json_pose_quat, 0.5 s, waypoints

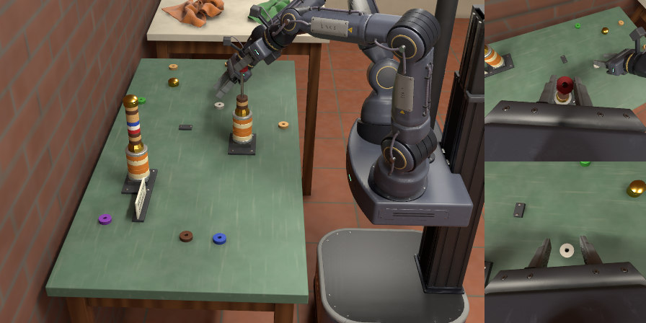R 584 -219 823, 65 12 -75, 17 -98 -1, 51. L 498 8 1023, 64 -33 -70, -47 -88 -1, 29. Base. Camera 429 1582 1760, 4 -83 -56, -100 -4 0
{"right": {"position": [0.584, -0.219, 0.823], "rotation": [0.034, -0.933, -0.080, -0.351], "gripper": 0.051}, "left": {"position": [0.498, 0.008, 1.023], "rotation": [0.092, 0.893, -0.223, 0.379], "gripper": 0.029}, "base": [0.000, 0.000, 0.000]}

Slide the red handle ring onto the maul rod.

{"left": {"position": [0.495, 0.010, 1.017], "gripper": 0.000}}
